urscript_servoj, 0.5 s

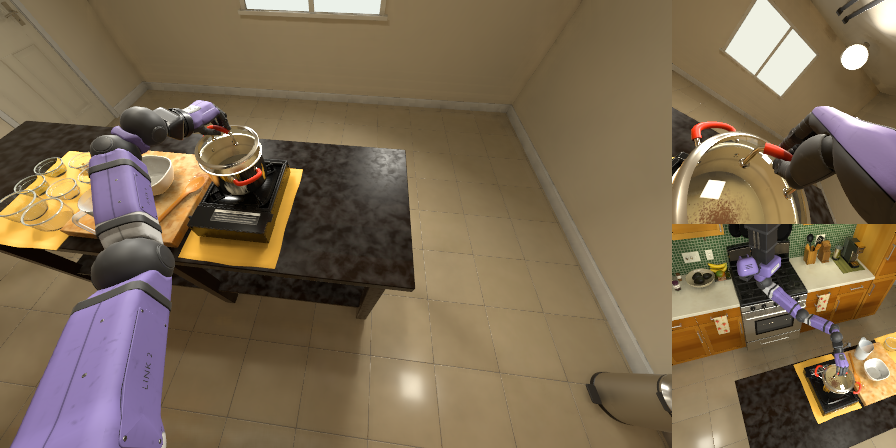R joints -82 66 42 52 -40 -16, 293 763 1250, 33 26 -91, 71 56 42, 0, tips 15 41 122, 21 57 122, 4 53 123, -13 57 119, -28 54 107. Torso joints 409. Base. Head 55 58. Camera 240 56 1678, 30 43 -85, 82 -57 0
servoj([-1.4274, 1.1462, 0.7336, 0.9112, -0.6969, -0.2770])
rq_move(255)
set_thumb([0.015, 0.041, 0.122])
set_index([0.021, 0.057, 0.122])
set_middle([0.004, 0.053, 0.123])
set_ring([-0.013, 0.057, 0.119])
set_little([-0.028, 0.054, 0.107])
set_torso([0.409])
set_base([0.000, 0.000, 0.0000])
set_head([0.9584, 1.0113])

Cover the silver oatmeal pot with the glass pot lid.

servoj([-1.4147, 1.1520, 0.7114, 0.8942, -0.7326, -0.2531])
set_thumb([0.016, 0.060, 0.113])
set_index([0.020, 0.050, 0.119])
set_middle([0.004, 0.048, 0.120])
set_ring([-0.012, 0.057, 0.118])
set_head([0.9569, 1.0117])
